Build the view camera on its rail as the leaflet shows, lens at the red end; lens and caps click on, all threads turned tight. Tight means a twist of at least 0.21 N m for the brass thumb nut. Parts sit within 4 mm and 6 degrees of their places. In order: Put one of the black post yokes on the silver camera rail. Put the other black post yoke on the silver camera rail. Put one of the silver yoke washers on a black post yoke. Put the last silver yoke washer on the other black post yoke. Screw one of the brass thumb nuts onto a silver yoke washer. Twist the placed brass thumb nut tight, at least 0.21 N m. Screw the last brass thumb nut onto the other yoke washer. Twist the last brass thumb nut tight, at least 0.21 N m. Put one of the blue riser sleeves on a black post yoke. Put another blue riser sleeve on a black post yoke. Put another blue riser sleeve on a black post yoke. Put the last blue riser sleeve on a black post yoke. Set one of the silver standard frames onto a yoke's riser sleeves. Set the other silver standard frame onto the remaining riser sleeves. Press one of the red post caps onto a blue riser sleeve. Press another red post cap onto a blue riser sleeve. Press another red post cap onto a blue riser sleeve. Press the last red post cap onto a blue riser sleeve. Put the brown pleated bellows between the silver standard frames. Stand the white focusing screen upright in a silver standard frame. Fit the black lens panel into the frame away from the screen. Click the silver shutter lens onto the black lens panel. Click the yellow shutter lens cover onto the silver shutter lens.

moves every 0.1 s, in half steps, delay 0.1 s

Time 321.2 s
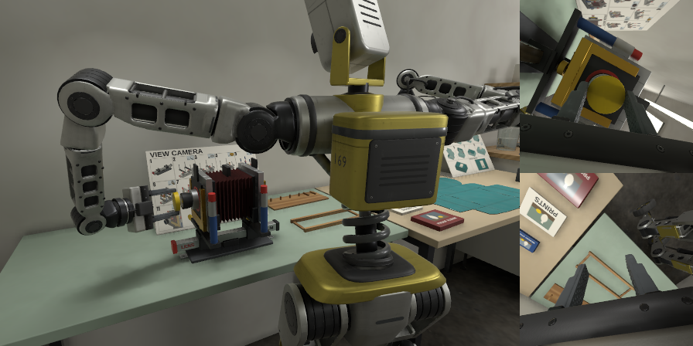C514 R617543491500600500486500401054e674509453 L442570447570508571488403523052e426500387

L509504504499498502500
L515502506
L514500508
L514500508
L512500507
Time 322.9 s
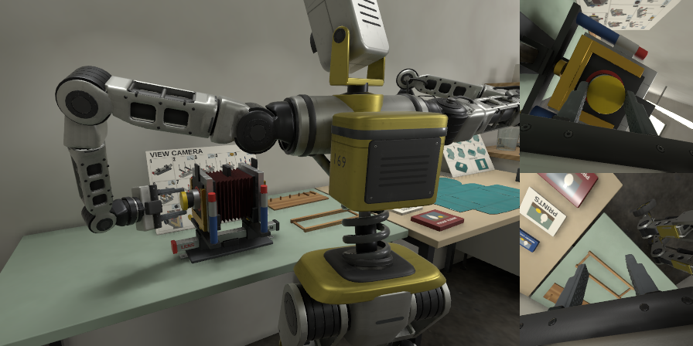C514 R616543491500600500486500401054e674509453 L447571449570509571489403523052e426499387

L491500495
L488500493
L490500492
R498500499 L491500495500498500500
hold
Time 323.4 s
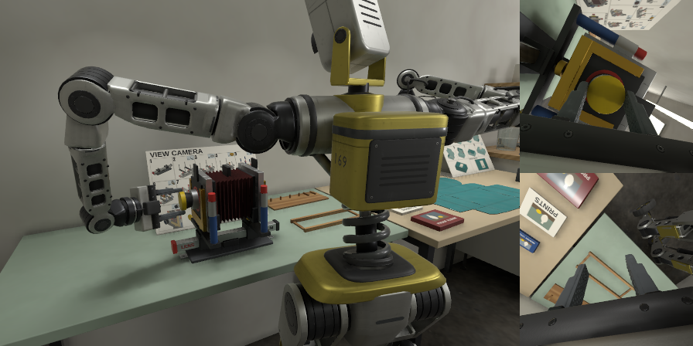C514 R617543492500600500486500401054e675509453 L446571449570509571489403523052e426500387

hold
L491500495500500500515
hold
L493500495
R502500501
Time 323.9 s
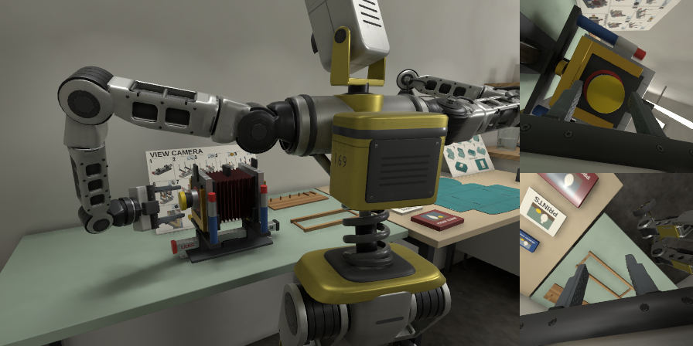C514 R616543491500600500486500401054e674509454 L445571448570509571489403523067e426499387

L499500497
L485500484499498502500
L470498467493498506500
L461496462477496521500
L461490462461496535500e531402514
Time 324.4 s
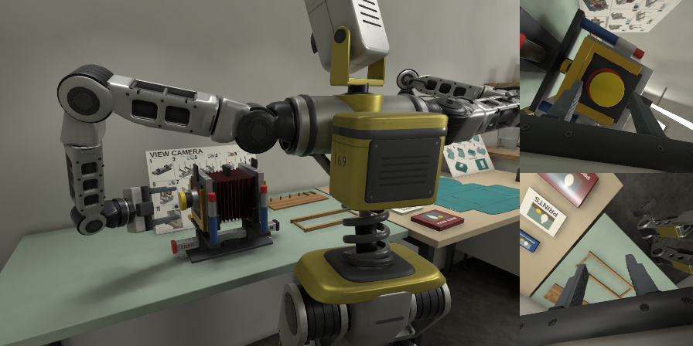C514 R617543491500600500486500401054e674509453 L442571444569512572491404525067e426498387

L464474465457498540500
R500500500 L469458469461502536500
L474448473467504530500
L479448475474504524500
L489468485486504514500
